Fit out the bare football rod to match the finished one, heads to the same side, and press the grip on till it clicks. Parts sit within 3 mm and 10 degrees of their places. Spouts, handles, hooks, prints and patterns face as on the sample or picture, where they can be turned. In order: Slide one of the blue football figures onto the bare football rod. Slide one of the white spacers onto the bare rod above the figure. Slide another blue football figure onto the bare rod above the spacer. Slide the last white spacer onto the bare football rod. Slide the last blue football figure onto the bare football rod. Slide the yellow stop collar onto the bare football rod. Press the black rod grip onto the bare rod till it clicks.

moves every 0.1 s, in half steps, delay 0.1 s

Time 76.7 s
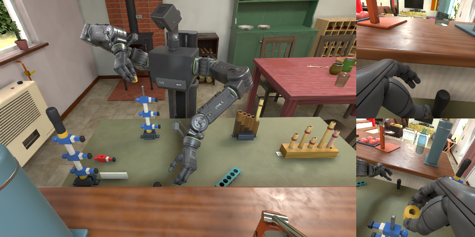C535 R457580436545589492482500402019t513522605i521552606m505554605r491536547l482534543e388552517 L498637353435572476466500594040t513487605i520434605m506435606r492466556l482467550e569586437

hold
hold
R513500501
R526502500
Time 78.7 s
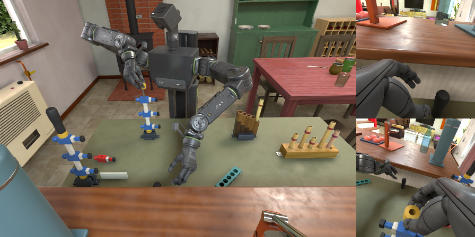C535 R464589435544589490482498402019t513521605i521552606m505554605r491536547l481535543e391551513 L497637353435572476466500594040t513487605i520434605m506435606r492466556l482467550e569586437

R501548503 L454524486
R501546503 L450532485
R500536504 L454532486
R500526504t501507499i499496499m500497499e500504496 L463532490t500497500i500503500m500503500
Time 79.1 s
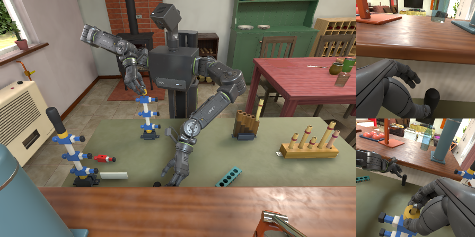C535 R464597435544589490482498402019t513521605i521552606m505554605r491536547l481535543e390553512 L490641350435572476466500594040t513487605i520434605m506435606r492466556l482467550e562589435

R501516503t500502500i500498500m500499500 L473526493t500495500i500505500m500506500
R501510503t500499500i500501500m500501500 L482518497t500495500i500505500
Rt500499500i500501500m500502500 L490510498t500495500i500505500m500506500
Rt500498500i500502500m500502500 Lt500495500i500505500m500506500
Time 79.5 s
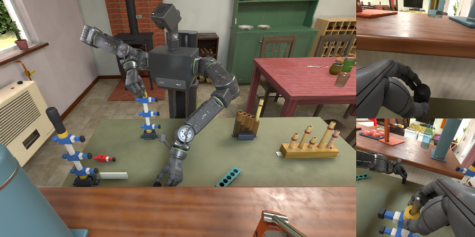C535 R464600435544589490483498402022t512520605i521553606m505555605r491536547l481535543e390553511 L485646348435572476466500594029t513482605i520440605m506441606r492466556l482467550e555593433

Rt500498500i500503500m500503500 Lt500495500i500505500m500506500
Rt500495500i500507500m500505500r500499501l500499501 Lt499500500i500505500m500501500
R499500502t500494499i499510499m500508500r500500503l500500502 Lt500497499i500501500m500502499
Rt500496499r500499504l500499503 Lt500491498i499502499m500504498r500500499l500500499
